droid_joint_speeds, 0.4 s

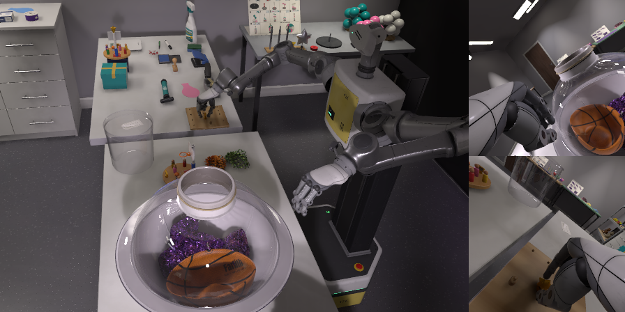R joints 13 78 -34 109 45 -42 43, 588 -496 35, 4 0 -100, 100 4 4, 11, tips 15 31 134, 16 70 136, 7 47 80, -10 44 72. L joints 52 132 -64 134 38 -34 89, 505 551 397, 39 15 -91, -85 -31 -42, 8, tips 17 -38 134, 25 -62 136, 7 -63 135, -12 -64 131. Torso joints 660. Base. Camera 908 1290 1204, -21 -76 -62, -97 23 5

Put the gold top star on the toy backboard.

[0.00, 0.00, 0.00, 0.00, 0.00, 0.00, 0.00, 0.98, 0.003, 0.012, -0.001, 0.002, -0.014, 0.000, 0.000, 0.000, 0.000, 0.000, 0.000, 0.000, 0.00, 0.00, 0.00, 0.00, 0.00, 0.00, 0.00, 0.92, 0.000, 0.000, 0.000, 0.000, 0.000, 0.000, 0.000, 0.000, 0.000, 0.000, 0.000, 0.000, 0.000, 0.000, 0.000, 0.000]
